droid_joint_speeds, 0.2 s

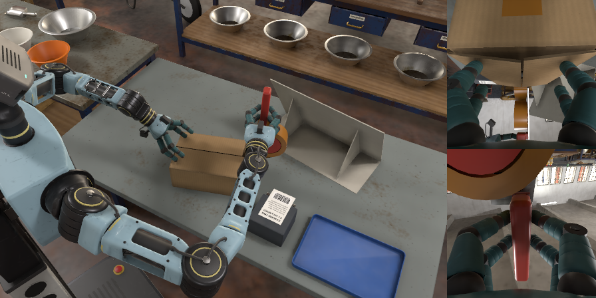R joints 61 67 -67 100 6 5 -16, 642 -215 1098, 81 59 -1, -59 80 2, 15, tips 19 -16 130, 19 16 130, -19 16 130, -19 -16 130. L joints 62 44 -79 118 51 -48 -66, 481 1 913, 42 -57 -70, 81 59 1, 96, tips 19 56 132, 19 -56 131, -19 -56 131, -19 55 131. Torso joints 681. Base. Camera 6 -766 1839, 45 52 -73, 75 -66 -1

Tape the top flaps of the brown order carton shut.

[-0.14, 0.06, 0.18, 0.47, -0.15, -0.39, -0.19, 1.00, 0.000, 0.000, 0.000, 0.000, 0.000, 0.000, 0.000, 0.000, 0.000, 0.000, 0.000, 0.000, 0.00, 0.00, 0.00, 0.00, 0.00, 0.00, 0.00, 0.15, 0.000, 0.000, 0.000, 0.000, 0.000, 0.000, 0.000, 0.000, 0.000, 0.000, 0.000, 0.000, 0.000, 0.000, 0.000, 0.00]
